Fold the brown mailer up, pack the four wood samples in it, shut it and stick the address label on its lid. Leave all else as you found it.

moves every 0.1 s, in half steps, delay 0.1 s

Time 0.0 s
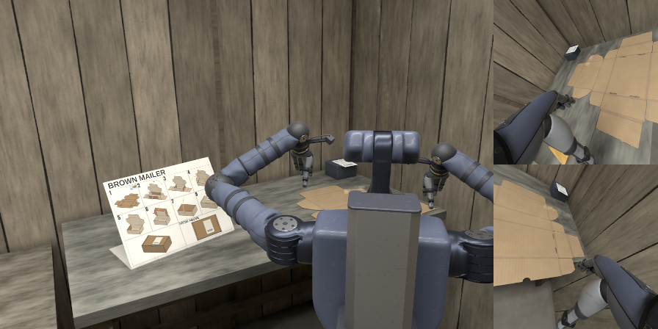C518 R653649596500600500525500597096t515488623i521606624m504606625r487607622l472604602e696637519 L548631611500600500474500403096t515512623i521394624m504394625r487393622l472396602e474620566

hold
R500498500 L500498500
R500490500e500490500 L500490500e500490500
R500480500e500480500 L500480500e500480500
R500472500e500472500 L499472498e500472500
R499466498e500466500 L499466498e500466500
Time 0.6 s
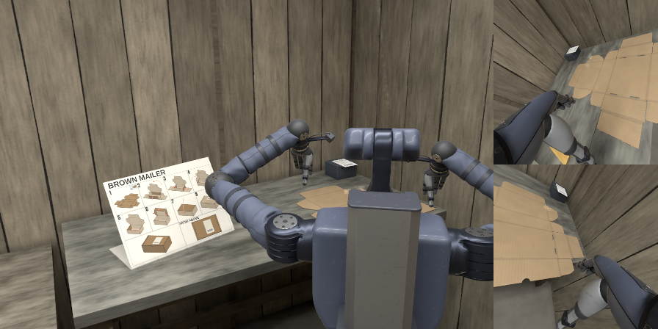C518 R653646596500600500526500597096t515488623i521606624m504606625r487607622l472604602e696633519 L548628611500600500474500403096t515512623i521394624m504394625r487393622l472396602e474616566

R500458500e500460500 L500458500e500460500
R500450500e499456503 L500450500e503456501
R500452500e499458503 L500452500e503458501
R499460498e500462500 L500460500e501462502
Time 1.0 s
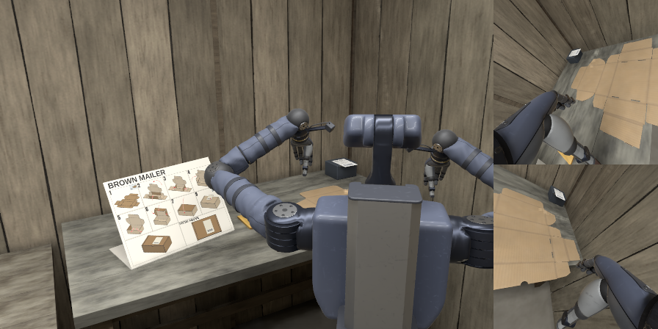C518 R653636596500600500526500597096t515488623i521606624m504606625r487607622l472604602e695624520 L548617611500600500475500403096t515512623i521394624m504394625r487393622l472396602e474606566

R500460500e500460500 L500460500e500460500
R500462500e500460500 L500460500e500460500
R500460500e500460500 L500460500e500460500
R500458500e500460500 L500460500e500460500
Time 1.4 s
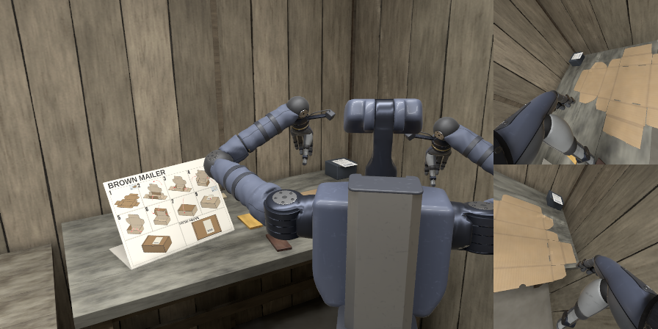C518 R653627596500600500526500597096t515488623i521606624m504606625r487607622l472604602e695615519 L548608611500600500474500403096t515512623i521394624m504394625r487393622l472396602e474597566

R500460500e500460500 L500462500e500460500
R499460498e500460500 L499460498e500460500
R499462498e502460499 L499460498e500460500
R500462500e502462499 L500462500e500460500
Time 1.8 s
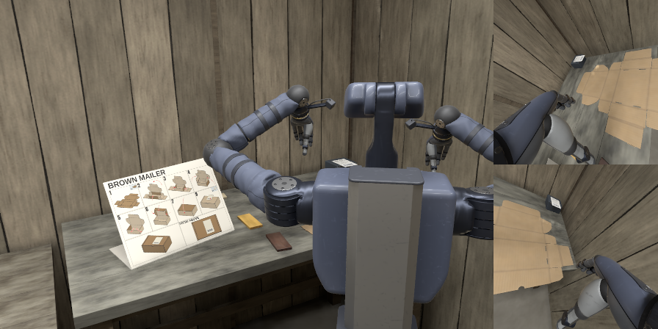C518 R653618596500600500526500597096t515488623i521606624m504606625r487607622l472604602e695605519 L548599611500600500474500403096t515512623i521394624m504394625r487393622l472396602e474588566

R500460500e500460500 L500460500e500460500
R500460500e500460500 L500460500e500460500
R500460500e500460500 L500460500e500460500
R500458500e500460500 L500458500e500458500
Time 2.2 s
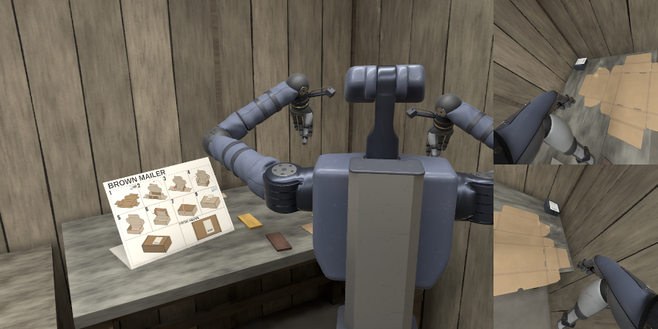C518 R653609596500600500526500597096t515488623i521606624m504606625r487607622l472604602e695597519 L548591611500600500475500403096t515512623i521394624m504394625r487393622l472396602e474579566

R500458500e500458500 L500458500e500458500
R500460500e500460500 L501460497e500460500
R500462500e500462500 L499462498e500462500
R500460500e500460500 L500460500e500460500
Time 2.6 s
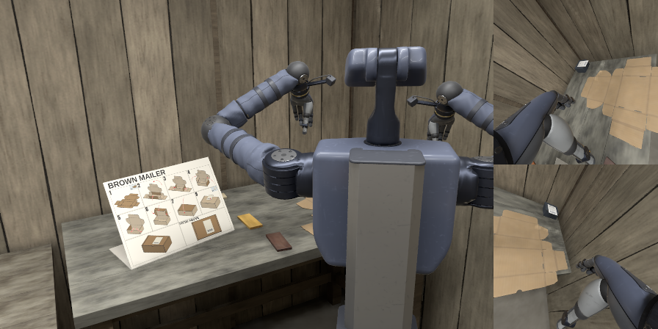C518 R653600596500600500526500597096t515488623i521606624m504606625r487607622l472604602e695587520 L549581611500600500474500403096t515512623i521394624m504394625r487393622l472396602e474570566

R499458498e500458500 L500460500e500458500
R499456498e500458500 L500456500e500456500
R502458499e500458500 L500456500e500456500
R500460500e502458499 L500460500e500458500
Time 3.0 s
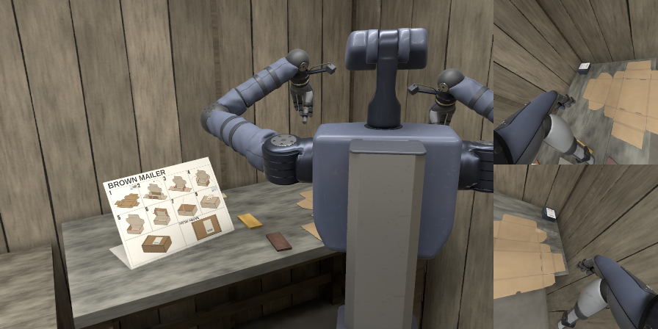C518 R653590596500600500525500597096t515488623i521606624m504606625r487607622l472604602e695578519 L548572611500600500475500403096t515512623i521394624m504394625r487393622l472396602e474561566

R500466500e501462497 L500468500e497462499
R500474500e501468497 L500474500e497468499
R500484500e501480497 L500482500e497482499
Le500492500
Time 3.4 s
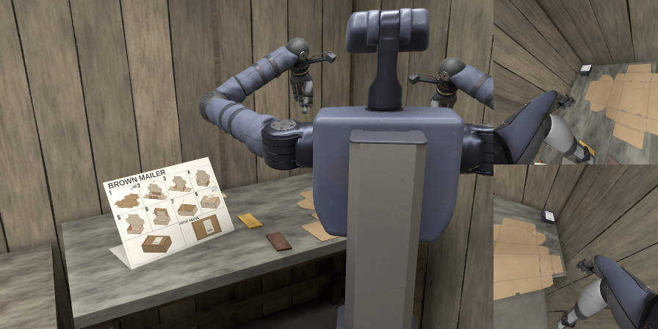C518 R653584596500600500525500597096t515488623i521606624m504606625r487607622l472604602e696571519 L548565611500600500474500403096t515512623i521394624m504394625r487393622l472396602e474554566

hold
hold
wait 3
R498500501
R495506504503498501500
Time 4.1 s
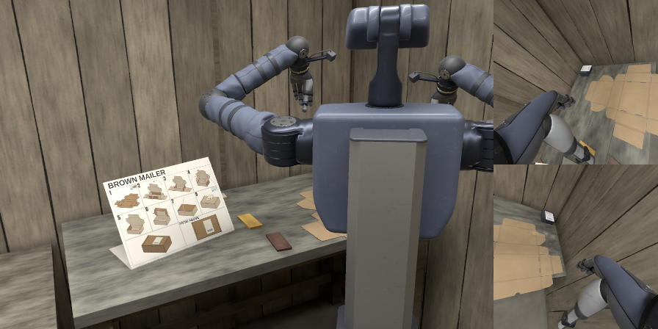C518 R653583596500600500526500597096t515488623i521606624m504606625r487607622l472604602e696571519 L548565611500600500475500403096t515512623i521394624m504394625r487393622l472396602e474554566

R491516509503496501500
R487522510504494503500e494526505
R482528513506492504500e495534503
R478534515508490503500e491538504
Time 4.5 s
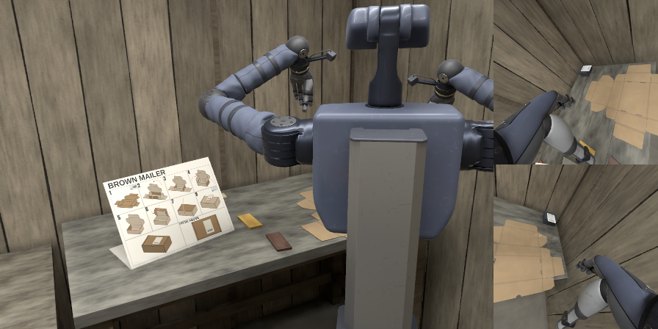C518 R650587598498600502522498598096t515488623i521606624m504606625r487607622l472604602e695576519 L548565611500600500475500403096t515512623i521394624m504394625r487393622l472396602e474554566

R475540516509490505500e490544502
R470546516510490507500e490548498
R466550516511488506500e488554497
R463554515512486507500e484562494
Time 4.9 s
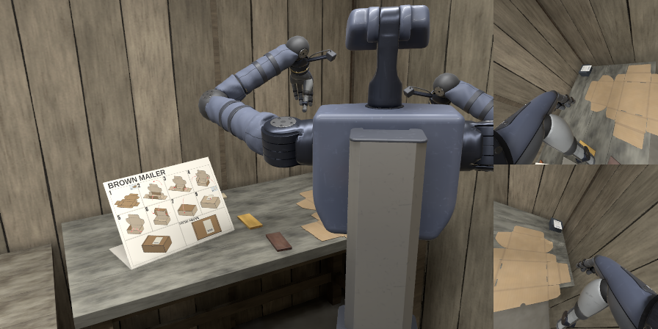C518 R644597602494599509514492599096t515488623i521606624m504606625r487607622l472604602e692587519 L549565611500600500474500403096t515512623i521394624m504394625r487393622l472396602e474554566

R462556513515488508500e483568488
R460558510515488508500e481570483
R458560504518488509500e478572477
R459558502518488511500e477578469
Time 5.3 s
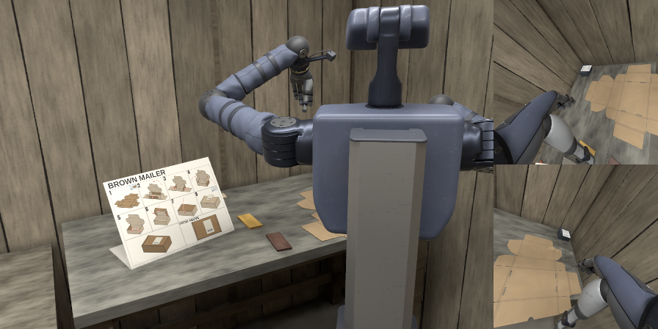C518 R635609605487597519505482598096t515488623i521606624m504606625r487607622l472604602e688602516 L549565611500600500474500403096t515512623i521394624m504394625r487393622l472396602e474554566

R459556497518488511500e471580463
R460556490520492510500e468578455
R465554486522494510500e466576447
R467552480522494510500e463574440
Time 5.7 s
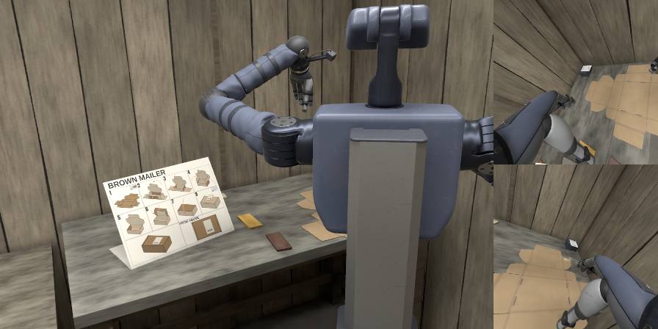C518 R625622604477592532500467595096t515488623i521606624m504606625r487607622l472604602e682620506 L549565611500600500474500403096t515512623i521394624m504394625r487393622l472396602e474554566

R473548475521496508500e461570432
R477546469521498508500e459566426
R483542464520500506500e458560420
R488540459521502503500e456552415
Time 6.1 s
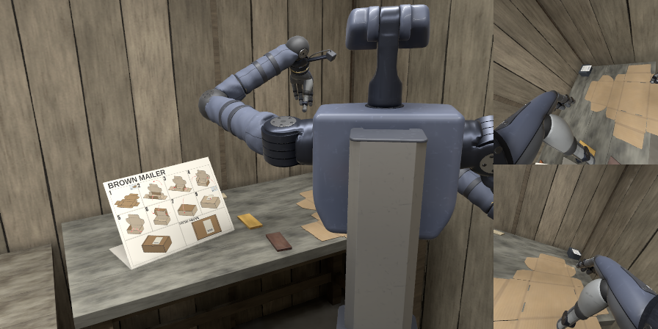C518 R619632599470584546500452588096t515488623i521606624m504606625r487607622l472604602e673634490 L548565611500600500475500403096t515512623i521394624m504394625r487393622l472396602e474554566

R493536457521504501500e454542411
R498534453518506500500e453534409
R500532449517506499500e455526408
R504530447517506494500e455518408
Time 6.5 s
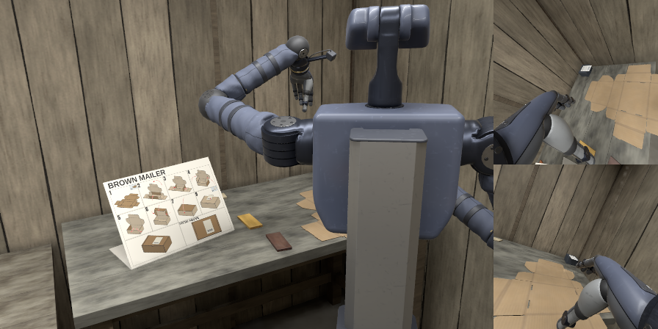C518 R618640589471576559503440580096t515488623i521606624m504606625r487607622l472604602e663642469 L549565611500600500474500403096t515512623i521394624m504394625r487393622l472396602e474554566

R505526445514506493500e456510410
R507524444512506492500
R509522443512506492500
R509520443511506490500
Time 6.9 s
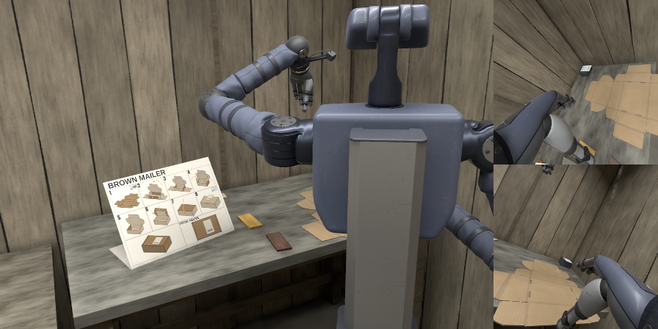C518 R620645577478570568503431572096t515488623i521606624m504606625r487607622l472604602e654643450 L548565611500600500474500403096t515512623i521394624m504394625r487393622l472396602e474554566

R508518446507506488500
R508514450507504488500
R507512453506504489500
R504510456504504489500
